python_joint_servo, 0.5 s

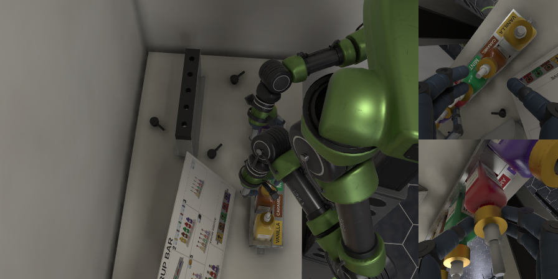R joints -38 -31 122 24 -62 165, 200 -33 188, -28 9 -96, -59 -80 10, 32, tips 0 -24 145, 12 24 146, -12 25 147. L joints -39 -39 142 -26 -104 -101, 174 157 272, -24 -14 -96, 64 72 -27, 47, tips 0 33 146, 12 -32 147, -12 -32 146. Torso joints 837. Base. Camera 176 617 1548, 13 -39 -91, -96 -29 -1
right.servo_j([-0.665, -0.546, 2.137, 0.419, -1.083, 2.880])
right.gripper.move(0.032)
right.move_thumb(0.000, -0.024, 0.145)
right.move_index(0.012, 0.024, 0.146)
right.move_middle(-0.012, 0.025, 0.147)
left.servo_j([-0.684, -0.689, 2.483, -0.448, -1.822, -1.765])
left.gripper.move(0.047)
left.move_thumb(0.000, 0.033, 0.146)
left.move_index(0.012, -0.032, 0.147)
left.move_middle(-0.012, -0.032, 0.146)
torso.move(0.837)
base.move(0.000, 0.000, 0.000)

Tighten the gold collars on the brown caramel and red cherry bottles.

right.servo_j([-0.670, -0.546, 2.137, 0.416, -1.080, 2.885])
right.gripper.move(0.016)
right.move_thumb(0.000, -0.016, 0.143)
right.move_index(0.012, 0.017, 0.145)
right.move_middle(-0.012, 0.017, 0.145)
left.servo_j([-0.921, -0.602, 2.252, -0.474, -1.981, -1.315])
left.move_thumb(0.000, 0.033, 0.145)
left.move_middle(-0.012, -0.032, 0.147)
